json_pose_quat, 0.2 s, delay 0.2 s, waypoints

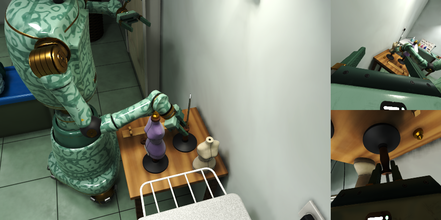R 571 -243 88, 61 -13 -78, 21 98 0, 26. L 362 253 314, 67 -74 -7, -72 -67 16, 110. Base. Camera 428 -1039 1093, 4 68 -74, 100 -3 3
{"right": {"position": [0.571, -0.243, 0.088], "rotation": [0.328, 0.100, 0.939, -0.034], "gripper": 0.026}, "left": {"position": [0.362, 0.253, 0.314], "rotation": [0.325, 0.691, -0.241, 0.599], "gripper": 0.110}, "base": [0.000, 0.000, 0.000]}

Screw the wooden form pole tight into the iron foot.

{"right": {"position": [0.571, -0.244, 0.088], "rotation": [0.324, 0.099, 0.940, -0.037], "gripper": 0.046}, "left": {"rotation": [0.325, 0.691, -0.241, 0.600]}, "base": [0.000, 0.001, 0.000]}
